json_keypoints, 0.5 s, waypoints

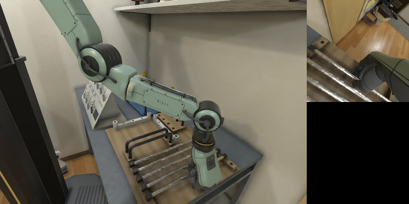R 579 -221 42, -19 46 -86, 33 -80 -50, 12, tips 19 39 149, 30 69 150, 8 71 150, -14 48 79. Base. Camera 365 -568 524, 13 88 -46, 99 -12 5
{"arm": {"points": [601.9, -276.4, 145.8, 573.7, -208.0, 49.9, 584.1, -233.4, 34.0], "thumb": [19.1, 38.7, 148.6], "index": [30.5, 68.6, 149.8], "middle": [8.4, 70.6, 149.9], "ring": [-13.5, 48.4, 79.5]}, "base": [0.0, 0.0, 0.000]}

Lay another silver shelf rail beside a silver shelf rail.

{"arm": {"points": [601.9, -276.3, 151.2, 575.6, -212.7, 52.4, 582.2, -228.7, 42.4], "thumb": [21.3, 58.6, 143.4], "index": [29.5, 62.1, 146.3], "middle": [7.5, 61.0, 146.6], "ring": [-13.5, 48.5, 73.9]}, "base": [0.2, 0.0, 0.000]}
